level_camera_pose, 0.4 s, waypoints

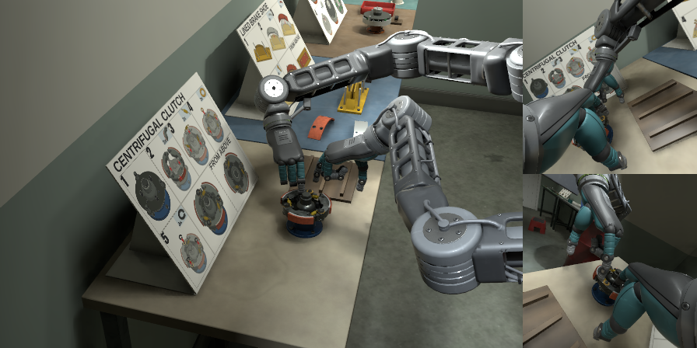R 84 748 1093, 15 97 -18, 15 -20 -97, 51, tips 16 2 125, 15 92 125, 6 44 74, -10 40 66. L 172 714 1069, -7 99 10, 97 9 -21, 56, tips 15 2 124, 15 -95 126, 6 -43 74, -10 -40 66. Base. Camera 802, 0 55 84, 100 -1 0
R521687523515597482515480403051t500500500i500500500m500500500r500500500 L543679517493599510597509479056t500500500i500500500m500500500r500500500 B500500500

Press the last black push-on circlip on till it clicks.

R522687523515597482515480403051i500499500
